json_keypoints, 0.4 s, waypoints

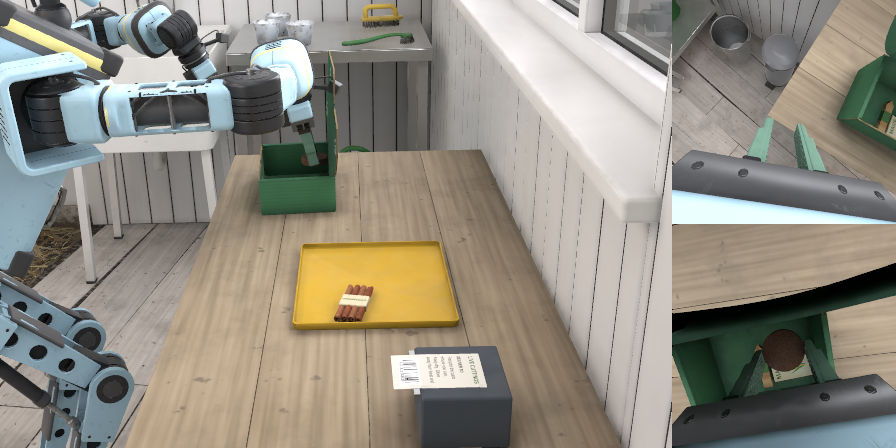R 583 -203 105, 19 -10 -98, -43 -90 1, 54. L 537 155 143, 45 -8 -89, -18 -98 -1, 30. Base. Camera -194 -1694 669, 45 80 -40, 87 -50 -3
{"right": {"points": [560.4, -191.0, 222.4, 599.2, -170.0, 104.9, 567.5, -236.5, 105.7]}, "left": {"points": [483.4, 164.5, 250.2, 532.5, 130.7, 143.1, 541.7, 180.2, 143.5]}, "base": [0.0, 0.0, 0.000]}

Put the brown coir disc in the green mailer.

{"right": {"points": [561.1, -191.6, 154.0, 600.0, -170.8, 36.8, 569.6, -235.4, 37.0]}, "left": {"points": [484.1, 163.6, 251.0, 532.4, 130.2, 143.4, 541.3, 179.7, 143.8]}, "base": [0.2, -0.2, 0.000]}
